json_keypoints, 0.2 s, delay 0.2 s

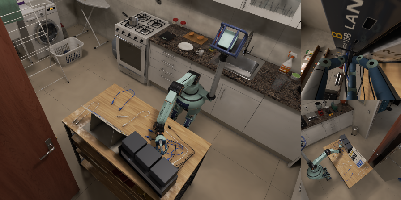R 748 228 143, 72 69 1, -14 16 -98, 5, tips 0 -15 146, 7 4 145, -2 7 142. Base. Camera 1499 601 1574, -57 -40 -72, -62 78 6
{"arm": {"points": [661.3, 145.3, 142.4, 749.8, 226.2, 155.4, 746.4, 230.1, 131.5], "thumb": [0.0, -15.4, 145.9], "index": [7.3, 4.2, 145.2], "middle": [-2.2, 6.6, 141.5]}, "base": [0.0, 0.0, 0.000]}

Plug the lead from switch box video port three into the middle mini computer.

{"arm": {"points": [658.3, 143.9, 142.1, 745.0, 226.7, 157.3, 741.3, 230.9, 129.8], "thumb": [0.0, 3.6, 135.4], "index": [-14.0, -8.3, 128.7], "middle": [10.4, -5.9, 131.0]}, "base": [0.2, 0.0, 0.000]}
